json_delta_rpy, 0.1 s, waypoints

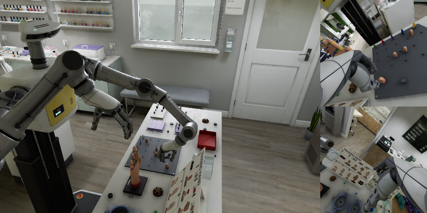R 514 -260 523, 0 0 -100, 100 0 0, 104, tips 9 -10 133, 25 112 135, 7 113 135, -11 113 131. L 631 127 69, 0 0 -100, 96 28 0, 26, tips 15 -29 134, 25 -71 135, 7 -72 135, -11 -43 71. Base. Camera 811 -812 951, -20 85 -49, 97 24 1

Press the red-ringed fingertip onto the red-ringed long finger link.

{"right": {"position": {"x": -0.2, "y": 0.1, "z": -0.5}}, "left": {"position": {"x": -0.6, "y": 1.9, "z": -9.3}, "rotation": {"roll": 0.0, "pitch": 0.0, "yaw": 0.3}, "thumb": {"thumb_x": 0.3, "thumb_y": 0.1, "thumb_z": 0.0}, "middle": {"middle_x": 0.0, "middle_y": -0.1, "middle_z": 0.0}, "ring": {"ring_x": 0.0, "ring_y": 0.1, "ring_z": 0.0}}, "base": {"forward": 0.2, "left": 0.0, "turn_left": 0.0}}
